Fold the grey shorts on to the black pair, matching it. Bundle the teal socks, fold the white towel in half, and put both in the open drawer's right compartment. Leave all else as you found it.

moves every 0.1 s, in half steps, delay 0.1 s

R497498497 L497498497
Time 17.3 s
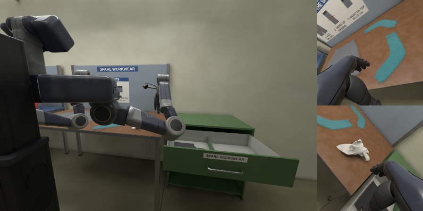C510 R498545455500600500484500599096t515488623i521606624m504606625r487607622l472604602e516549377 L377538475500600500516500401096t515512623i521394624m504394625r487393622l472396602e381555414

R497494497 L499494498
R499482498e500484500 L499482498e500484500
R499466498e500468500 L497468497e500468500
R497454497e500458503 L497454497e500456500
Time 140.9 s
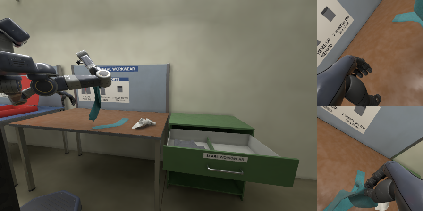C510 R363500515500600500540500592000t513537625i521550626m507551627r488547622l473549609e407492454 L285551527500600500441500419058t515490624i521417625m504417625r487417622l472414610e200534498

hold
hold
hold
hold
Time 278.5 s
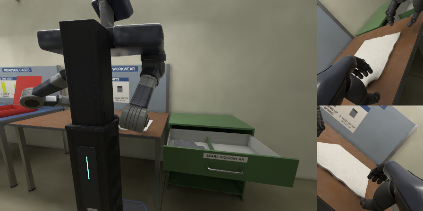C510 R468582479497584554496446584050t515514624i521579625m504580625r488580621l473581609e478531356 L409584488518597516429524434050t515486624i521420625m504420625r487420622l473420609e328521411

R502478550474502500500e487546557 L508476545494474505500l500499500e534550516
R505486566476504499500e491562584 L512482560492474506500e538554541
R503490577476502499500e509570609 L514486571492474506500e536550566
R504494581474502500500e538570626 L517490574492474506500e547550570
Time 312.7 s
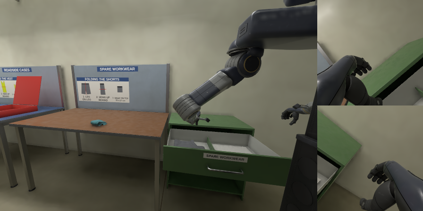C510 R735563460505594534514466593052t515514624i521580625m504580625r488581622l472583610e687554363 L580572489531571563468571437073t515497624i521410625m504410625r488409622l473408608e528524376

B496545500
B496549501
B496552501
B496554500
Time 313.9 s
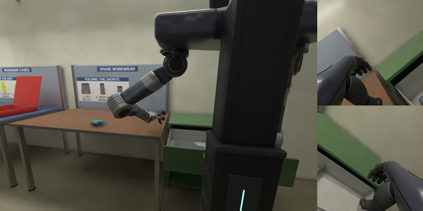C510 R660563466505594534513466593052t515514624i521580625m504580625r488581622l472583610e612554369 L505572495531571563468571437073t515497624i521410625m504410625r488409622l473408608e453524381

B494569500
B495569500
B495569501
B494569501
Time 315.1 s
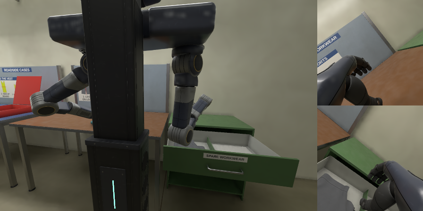C510 R566563473505594534513466593052t515514624i521580625m504580625r488581622l472583610e516554376 L411572501531571564469571436073t515497624i521410625m504410625r488409622l473408608e357524387

B496554501
B496551500
B496548500
B496545501
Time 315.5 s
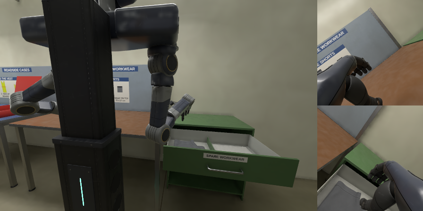C510 R542563475505594534513466593052t515514624i521580625m504580625r488581622l472583610e493554378 L387572503531571564469571436073t515497624i521410625m504410625r488409622l473408608e334524389

B497541501
B497537500
B497533500
B497530500
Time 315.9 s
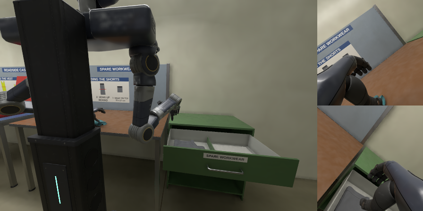C510 R524563476505594534512466593052t515514624i521580625m504580625r488581622l472583610e476554379 L369572504531571564469571436073t515497624i521410625m504410625r488409622l473408608e317524390

B498526500
B498521500
B499517500
B499513500
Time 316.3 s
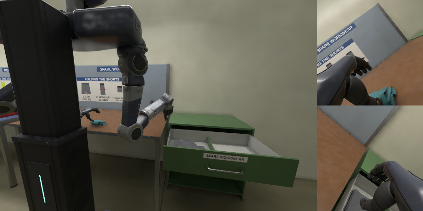C510 R514563477505594534512466593052t515514624i521580625m504580625r488581622l472583610e467554380 L359572504531571564469571436073t515497624i521410625m504410625r488409622l473408608e308524390

B499508500
hold
hold
hold
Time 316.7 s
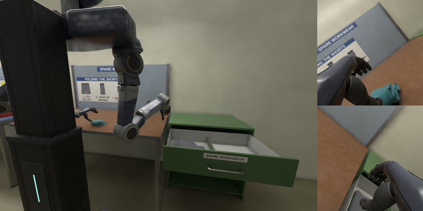C510 R510563477505594534512466593052t515514624i521580625m504580625r488581622l472583610e464554380 L355572505531571564469571436073t515497624i521410625m504410625r488409622l473408608e305524390

hold
hold
L494506499
L489514499
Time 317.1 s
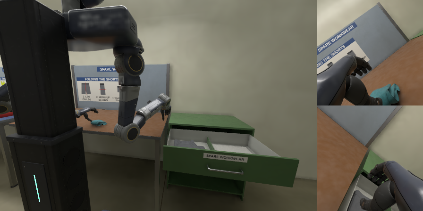C510 R510563477505594534513466593052t515514624i521580625m504580625r488581622l472583610e464554380 L355572505530571564469571436073t515497624i521410625m504410625r488409622l473408608e305524391

L486522501
L485526504500498500500
L486524509
L488524507500498500500
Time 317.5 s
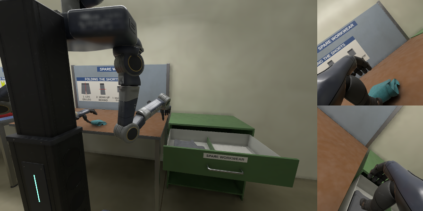C510 R510563477505594534512466593052t515514624i521580625m504580625r488581622l472583610e464554380 L352577505530571564469571436073t515497624i521410625m504410625r488409622l473408608e305525392

L491522508
L492520509500498500500
L496518511
L499518511500498500500
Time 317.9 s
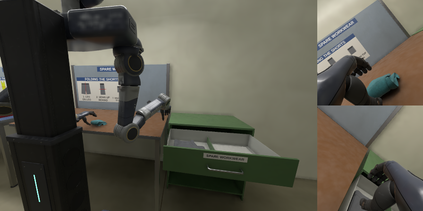C510 R510563477505594534512466593052t515514624i521580625m504580625r488581622l472583610e464554380 L350583508529571564470571436073t515497624i521410625m504410625r488409622l473408608e307527396

L500516510
L504514512
L507512518
L509510521500498500500
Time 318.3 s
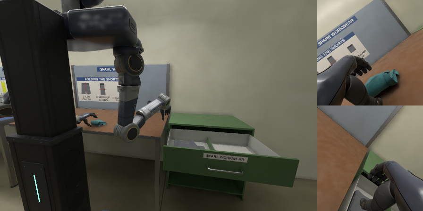C510 R510563477505594534512466593052t515514624i521580625m504580625r488581622l472583610e464554380 L350586511529571564471571435073t515497624i521410625m504410625r488409622l473408608e309530400

L510506522
L512502521
L510500518
L506500511
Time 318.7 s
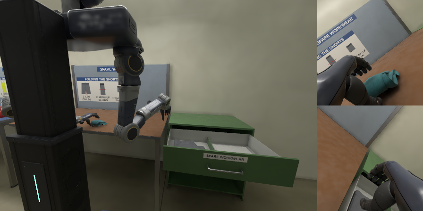C510 R510563477505594534513466593052t515514624i521580625m504580625r488581622l472583610e464554380 L352588516529571564472571435072t515497624i521410625m504410625r488409622l473408608e310531403

L504500505
hold
Lt500502500
hold
Lt500496500i500505500m500504500r500503500l500506501
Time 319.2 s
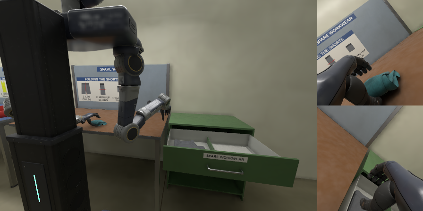C510 R510563477505594534513466593052t515514624i521580625m504580625r488581622l472583610e464554380 L353588518529571564472570435072t515496624i521410625m504410625r488409622l473408608e311532405

L502498499t500495500m500505500r500504500l500507501
L502498499503502500500i500505500m500505500l500507501
Lt500495500i500505500m500505500r500504500l500505500
L499500498t500496500i500505500m500505500r500504500l500505500
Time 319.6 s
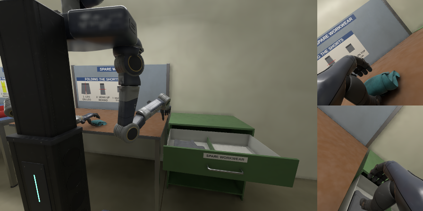C510 R510563477505594534513466593052t515514624i521580625m504580625r488581622l472583610e464554380 L353588518529570565471571436060t515491624i521416625m504415625r488413622l473416609e311532405

Lt500496500i500505500m500505500r500504500l500504500
L500502497t500496500i500505500m500505500r500505500l500504500
L502502499t500496500i500505500m500505500r500505500l500504500
L502502499t500496500i500505500m500505500r500505500l500504500
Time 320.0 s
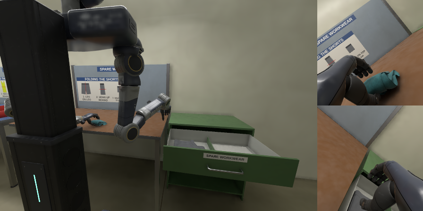C510 R510563477505594534513466593052t515514624i521580625m504580625r488581622l472583610e464554380 L353588518529570565471571436049t515486624i521422625m504422625r488419622l473422609e311532405

L502502499t500496500i500505500m500505500r500505500l500504500
Lt500496500i500505500m500505500r500506500l500504500
L500502497t500496500i500505500m500505500r500506500l500504500
L499502498t500496500i500505500m500505500r500506500l500505500
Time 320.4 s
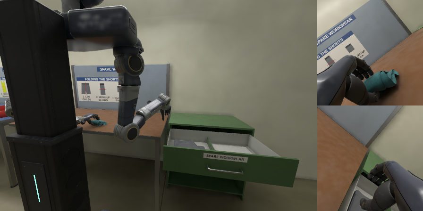C510 R510563477505594534513466593052t515514624i521580625m504580625r488581622l472583610e464554380 L353589518529570565471571436040t515482624i521428625m504427625r488425622l473427609e312532406

L502502499t500496500i500505500m500505500r500506500l500505500
L502502499t500495500i500505500m500505500r500506500l500505500
L502502499t500495500i500505500m500505500r500506500l500505500
L500502500t500495500i500505500m500505500r500506500l500505500
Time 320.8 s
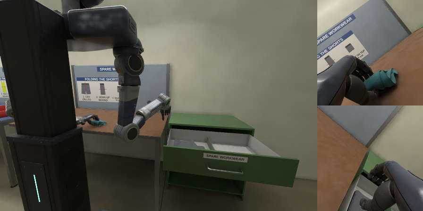C510 R510563477505594534513466593052t515514624i521580625m504580625r488581622l472583610e464554380 L353590518529570565471571436027t515477625i521435625m504434625r488434622l473433609e312533406

Lt500495500i500505500m500505500r500506500l500505500
L502502499t500495500i500505500m500505500r500506499l500505500
Lt500494500i500506500m500506500r500506499l500505500
L500502497t500494500i500506500m500506500r500506500l500505500
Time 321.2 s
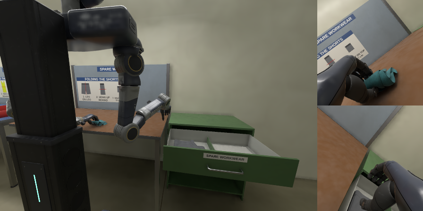C510 R510563477505594534513466593052t515514624i521580625m504580625r488581622l472583610e464554380 L353591518529570565471571436019t515473625i521439626m504439626r488440622l472439609e312533406

L500504497t500493499i500507499m500506499l500505500
Lt500492499i500508499m500507499r500505500l500505500
L500502500t500496499i500509499m500507499r500506500l500506500
L500504500i500504499m500508499r500506499l500506500
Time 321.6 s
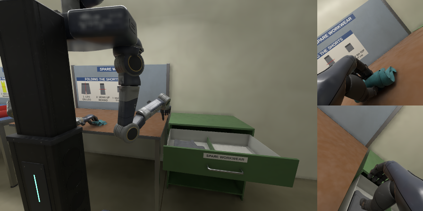C510 R510563477505594534513466593052t515514624i521580625m504580625r488581622l472583610e464554380 L353591518529570565471571436014t515472625i522443627m504444627r488447622l472446609e313533407

Li499503498m500508498r500506499
L502504499t500493499i499504498m500504498
L500506497t501479494i499514495m501507496
L499508498t503465487i498521491m501510494
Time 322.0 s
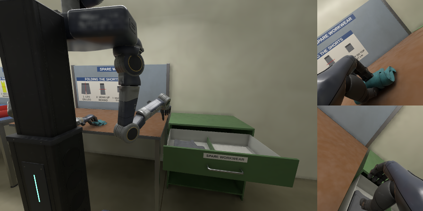C510 R510563477505594534513466593052t515514624i521580625m504580625r488581622l472583610e464554380 L353591518529570565471571436012t515473625i521447626m503447627r487451622l472451609e313533407

L500510500t505456480i498525488m501513493
hold
L500508497
Lt505458480i497527487m504514493
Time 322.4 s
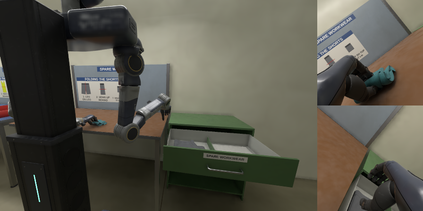C510 R510563477505594534513466593052t515514624i521580625m504580625r488581622l472583610e464554380 L353592518529570565471572437009t515470625i521446627m501447626r487450622l472451609e313534407

Li497528487
Lr501507497
hold
hold
Lr502506497
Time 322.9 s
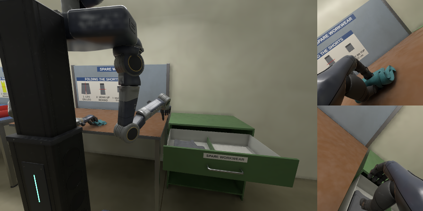C510 R510563477505594534513466593052t515514624i521580625m504580625r488581622l472583610e464554380 L353592518529570566471572437009t516470625i522446627m509447627r487452622l472451609e313534407

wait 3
L502502499
L502494499
L502488499
L502480499
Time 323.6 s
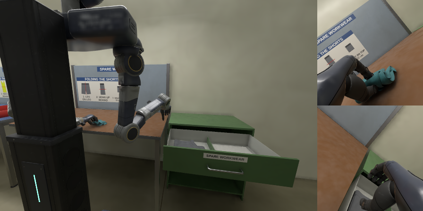C510 R510563477505594534513466593052t515514624i521580625m504580625r488581622l472583610e464554380 L353591518529570565471571436008t516470625i522446627m509447627r487452622l472451609e312533407

L502476499
L503474500
L503474500502502499500
L503474500
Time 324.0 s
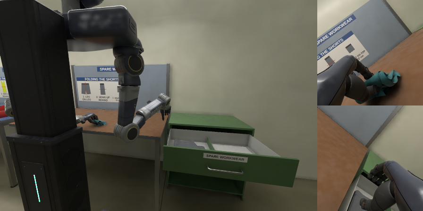C510 R510563477505594534513466593052t515514624i521580625m504580625r488581622l472583610e464554380 L353587519529571565471571436008t516470625i522446627m509447627r487452622l472451609e311532406

L503474500
L503474500502502499500
L503472500
L503474500
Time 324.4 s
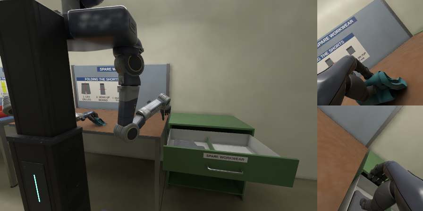C510 R510563477505594534513466593052t515514624i521580625m504580625r488581622l472583610e464554380 L354581519530570565470572437008t516470625i522446627m509447627r487452622l472451609e309529405

L504474499502500499500
L506476501502502499500
L504480502
L503486500
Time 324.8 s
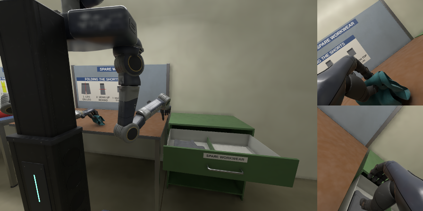C510 R510563477505594534513466593052t515514624i521580625m504580625r488581622l472583610e464554380 L355576520532569565470572437008t517470625i522446627m509447627r487452622l472451609e307527405

hold
hold
L500498497
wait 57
L506480498501506502500
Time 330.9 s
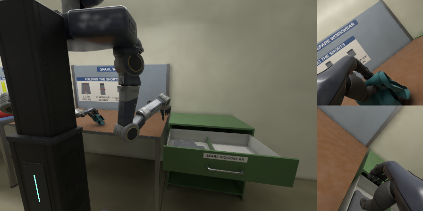C510 R510563477505594534513466593052t515514624i521580625m504580625r488581622l472583610e464554380 L355574520532569565470572438008t517470625i522447627m509447627r487452622l472451609e306527405

L512460496501514502500
L520446489498522501500
L527444486497526503500
L533456481498526501500
